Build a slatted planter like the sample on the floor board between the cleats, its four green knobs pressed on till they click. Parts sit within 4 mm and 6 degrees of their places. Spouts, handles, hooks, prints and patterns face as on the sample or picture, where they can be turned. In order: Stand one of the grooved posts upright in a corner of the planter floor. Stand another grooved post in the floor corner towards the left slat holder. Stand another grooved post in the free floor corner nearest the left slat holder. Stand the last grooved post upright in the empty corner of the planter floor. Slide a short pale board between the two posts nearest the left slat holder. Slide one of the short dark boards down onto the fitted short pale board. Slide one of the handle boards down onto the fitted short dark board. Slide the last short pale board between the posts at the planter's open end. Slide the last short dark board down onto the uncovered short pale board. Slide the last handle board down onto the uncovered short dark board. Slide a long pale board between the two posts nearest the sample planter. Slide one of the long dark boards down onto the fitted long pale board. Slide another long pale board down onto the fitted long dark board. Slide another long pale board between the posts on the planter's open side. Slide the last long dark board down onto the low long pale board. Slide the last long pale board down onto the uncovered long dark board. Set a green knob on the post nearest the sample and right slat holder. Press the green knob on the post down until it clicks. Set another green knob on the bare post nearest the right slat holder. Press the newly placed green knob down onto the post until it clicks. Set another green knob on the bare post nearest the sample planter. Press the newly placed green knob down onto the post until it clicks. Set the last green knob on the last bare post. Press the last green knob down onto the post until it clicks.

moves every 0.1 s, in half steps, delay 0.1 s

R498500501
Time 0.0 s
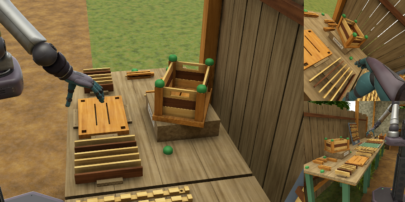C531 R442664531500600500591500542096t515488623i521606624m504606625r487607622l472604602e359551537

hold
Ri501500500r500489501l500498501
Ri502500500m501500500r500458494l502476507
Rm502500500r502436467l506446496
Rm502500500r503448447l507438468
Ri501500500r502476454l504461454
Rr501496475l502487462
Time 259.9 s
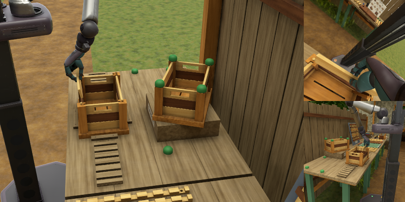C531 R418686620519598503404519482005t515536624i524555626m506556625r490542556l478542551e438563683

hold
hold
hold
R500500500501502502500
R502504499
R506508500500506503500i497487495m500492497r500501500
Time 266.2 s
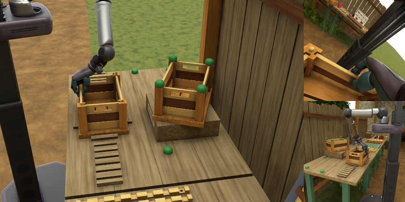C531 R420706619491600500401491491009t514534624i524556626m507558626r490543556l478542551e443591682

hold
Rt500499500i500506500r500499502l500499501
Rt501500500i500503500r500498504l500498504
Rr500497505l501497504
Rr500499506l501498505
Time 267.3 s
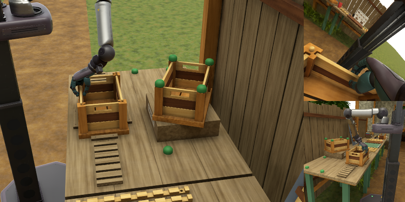C531 R420706620491600500401491491016t515531624i523562625m507562625r490540565l478539559e443591682

R499488498t500482500i500518500m500518500
R499470498
R499450498
R500434500e487452519
R497428500
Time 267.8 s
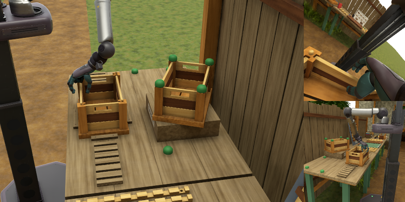C531 R420700619491600500401491491051t515514624i523580625m507580626r490540566l478539559e442586683

R497434500
R499448498
R499468498
R499484498
R499494498
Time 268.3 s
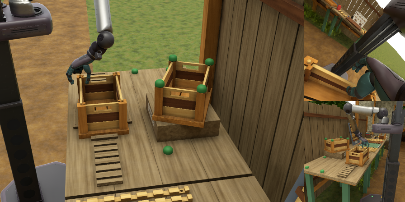C531 R420690620491600500401491491052t515513624i523580625m507580626r490540566l478539559e440579685

hold
hold
B501499500
B506494500
B517485500
B529475500
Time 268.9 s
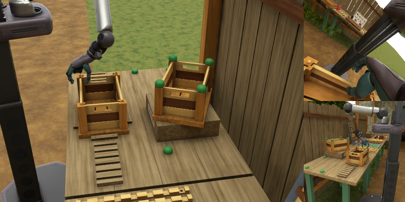C531 R421690619491600500401491491052t515513624i523580625m507580626r490540566l478539559e444578684

B539467501
B543462501
B544461501
B539465500
B531473500
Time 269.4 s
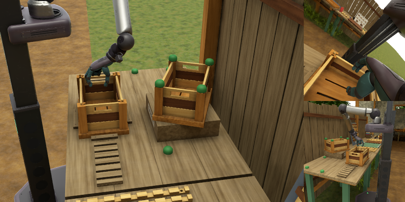C531 R448690611490600500401491491052t515513624i523580625m507580626r490540566l478539559e470578676

B520483500
hold
hold
hold
hold
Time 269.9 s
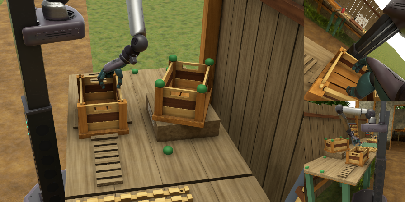C531 R456690609491600500401491491052t515513624i523580625m507580626r490540566l478539559e477578675

hold
hold
hold
hold
R499498498
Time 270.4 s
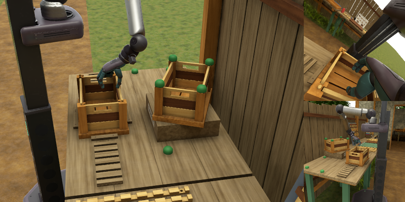C531 R457690609491600500401491491052t515513624i523580625m507580626r490540566l478539559e477579675

R501490502500496500500
R504480502502492499500
R511462506503482500500
R516444510506474500500
R523426514507464499500
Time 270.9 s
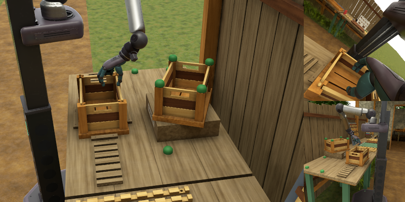C531 R458685610491600501402491483052t515513624i523580625m507580626r490540566l478539559e474574677

R526414517507456499500
R531412521507452499500
R538416522507452499500
R545428527508452501500
R553438530508450501500
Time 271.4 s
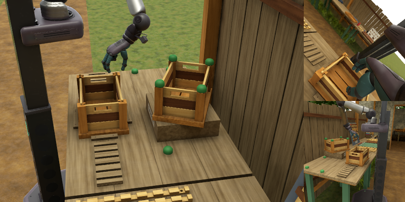C531 R465668614491600503412493453052t515513624i523580625m507580626r490540566l478539559e462559686

R561452537507450502500
R568464541506450500500
R575478546506452500500
R580488549507452499500
R584494551507452502500
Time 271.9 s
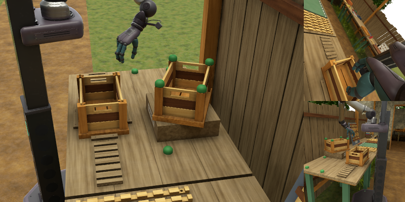C531 R480661623488599504434496425052t515513624i523580625m507580626r490540566l478539559e454553691

R587498551507450502500
R587500551507450502500
R589500553506450500500
R589500553506450500500
R587500554507450502500
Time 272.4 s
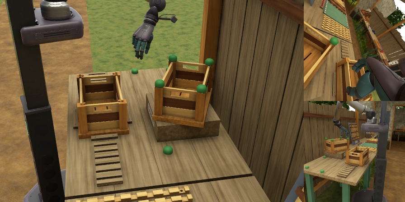C531 R498660634485599504464499407052t515513624i523580625m507580626r490540566l478539559e452555693

R587500554507452502500e504518507
R589498553505452503500e507520505
R589498553504452502500
R589498553504450502500
R589500553504450502500
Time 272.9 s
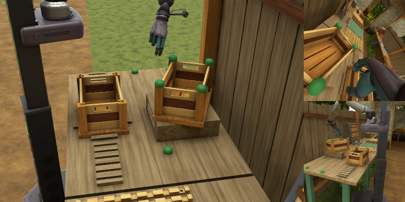C531 R516660645482598502498502400052t515513624i523580625m507580626r490540566l478539559e453558693

R583500549503452503500
R559500537501466502500
R531498518
hold
hold
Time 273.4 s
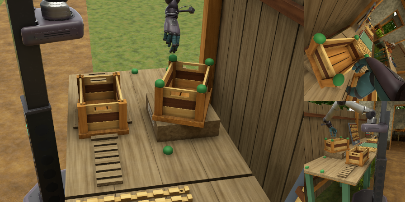C531 R527660652480598499520503402052t515513624i523580625m507580626r490540566l478539559e455561693

hold
hold
R526500514500484500500
R555500532501468502500
R576504548500456503500
R580508549500452503500
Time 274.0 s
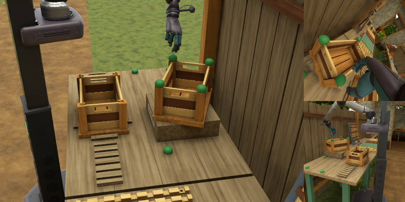C531 R532660656480598497530503405052t515513624i523580625m507580626r490540566l478539559e457562692

R574518545500452503500
R565528541500450503500
R554544535498450501500
R546556529498450501500
R535572522498450501500
